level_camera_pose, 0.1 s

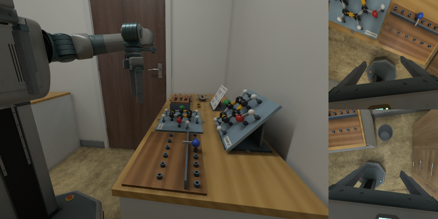R -300 49 260, 0 100 0, -42 0 -91, 128. L -124 149 687, 0 100 0, 35 0 -94, 128. Base. Camera 337, -1 29 96, 100 2 0
R425512315500600500458500409128 L469537422500600500535500406128 B500500500

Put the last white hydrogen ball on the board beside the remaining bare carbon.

L468537421500600500535500406128
